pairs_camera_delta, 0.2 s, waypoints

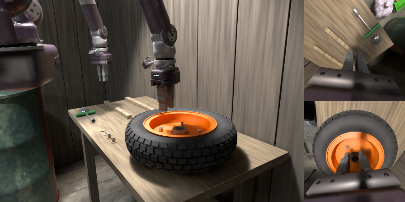R 48 14 770, 5 96 27, 60 -24 77, 29. L -245 -114 1178, 4 96 27, -90 -8 42, 13. Base. Camera 380, -4 -96 -27

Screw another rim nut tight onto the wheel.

R: position x=-102 y=-9 z=+54 rotation rx=-2.0 ry=-49.3 rz=-13.1 grip=-1 | L: position x=+0 y=+0 z=+0 | base forward=+0 left=+0 turn_left=+0.0
